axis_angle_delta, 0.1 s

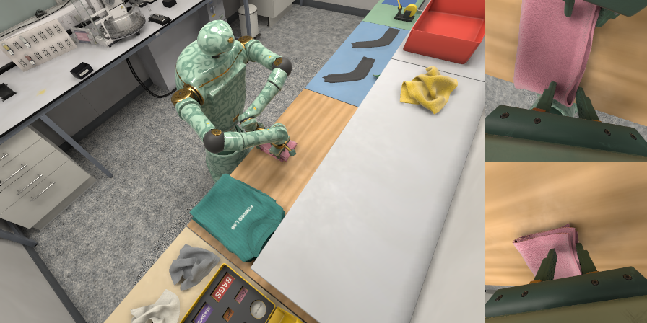R 515 -85 39, -6 20 -98, -1 -98 -20, 38. L 391 -88 41, 14 20 -97, 3 -98 -20, 38. Base. Camera 890 -708 1054, -42 39 -82, 80 59 -12

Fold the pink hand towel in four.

right position: 0.0 -2.5 -0.3; rotation: -1.00 0.01 0.06 9.1
left position: 0.0 -2.4 -0.3; rotation: -0.99 0.00 -0.11 8.8
base: 0.0 0.0 0.0
